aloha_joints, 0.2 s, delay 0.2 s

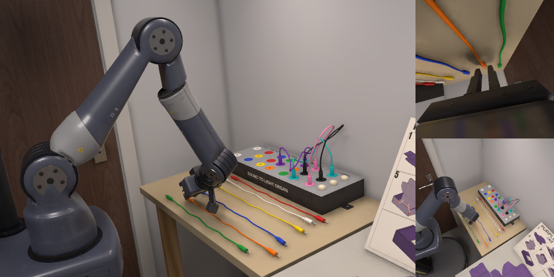R joints 3 53 102 62 61 29, 420 157 26, -13 78 -62, -99 -16 1, 16. Torso joints 535. Base. Camera 61 -956 554, 34 89 -30, 91 -39 -11
[0.044, 0.930, 1.777, 1.086, 1.056, 0.500, 0.15, 0.535, 0.000, 0.000, 0.000]

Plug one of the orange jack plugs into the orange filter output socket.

[0.038, 0.964, 1.769, 1.104, 1.046, 0.474, 0.15, 0.535, 0.000, 0.000, 0.000]
